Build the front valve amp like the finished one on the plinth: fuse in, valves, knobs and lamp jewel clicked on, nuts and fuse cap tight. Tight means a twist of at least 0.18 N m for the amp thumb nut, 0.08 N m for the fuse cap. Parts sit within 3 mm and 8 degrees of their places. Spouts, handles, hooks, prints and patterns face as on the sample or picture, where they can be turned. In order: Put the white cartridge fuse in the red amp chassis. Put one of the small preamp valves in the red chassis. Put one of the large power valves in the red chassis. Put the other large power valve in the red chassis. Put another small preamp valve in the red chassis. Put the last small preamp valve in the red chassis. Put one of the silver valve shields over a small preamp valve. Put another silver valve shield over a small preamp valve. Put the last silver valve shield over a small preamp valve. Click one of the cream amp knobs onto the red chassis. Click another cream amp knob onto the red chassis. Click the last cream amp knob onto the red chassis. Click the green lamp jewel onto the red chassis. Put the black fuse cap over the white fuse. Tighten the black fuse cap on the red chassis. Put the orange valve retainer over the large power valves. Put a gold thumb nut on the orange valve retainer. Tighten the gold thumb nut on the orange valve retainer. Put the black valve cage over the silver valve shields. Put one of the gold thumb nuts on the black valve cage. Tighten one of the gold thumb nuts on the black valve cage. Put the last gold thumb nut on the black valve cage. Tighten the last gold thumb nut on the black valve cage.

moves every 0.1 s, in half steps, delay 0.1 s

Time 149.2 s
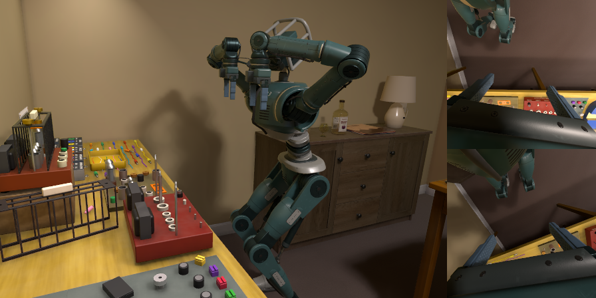C515 R504534597500600500520500402110e489491669 L529535526499600501520501402110e599495504

hold
R500496500 L500496500
R500484500e500484500 L500484500e500484500
R500466500e500466500 L500466500e500466500
R500452500e500454500 L500452500e500454500
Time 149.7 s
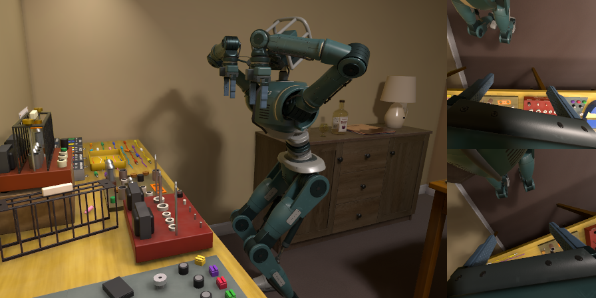C515 R504530597500600500520500402110e489488669 L529531526499600501520501402110e599492504

R500446500e502452499 L500444500e499452502
R500450500e502454499 L500450500e501454502
R500456500e500456500 L500456500e500456500
R500458500e500458500 L500458500e500456500
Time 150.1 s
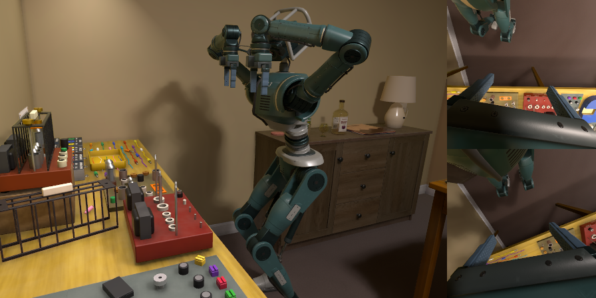C515 R504520597500600500520500402110e490478669 L529520526499600501521501402110e599482504

R500458500e500458500 L500458500e500458500
R500460500e500460500 L500460500e500460500
R500466500e498462501 L500468500e501462498
R500482500e496472501 L500482500e501472496
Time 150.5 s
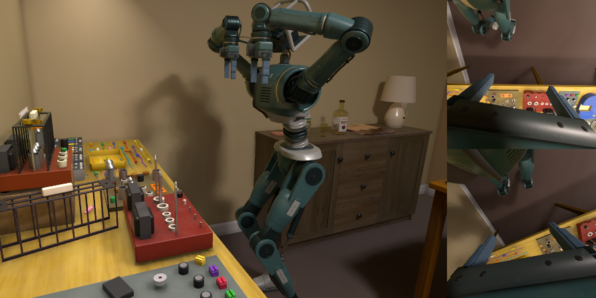C515 R504511597500600500520500402110e490469669 L529512526499600501521501402110e599474504

R500496500
hold
hold
hold
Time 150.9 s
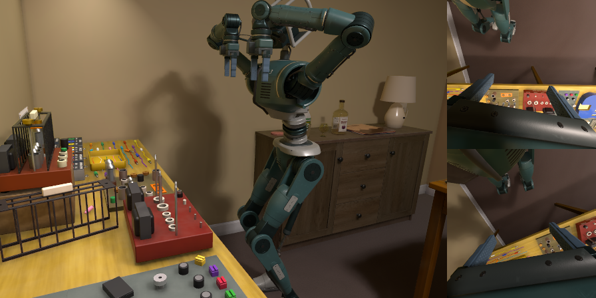C515 R504511597500600500520500402110e489468669 L529511526499600501520501402110e599472504

hold
B500501500
B501503501
B503506503
B504509504
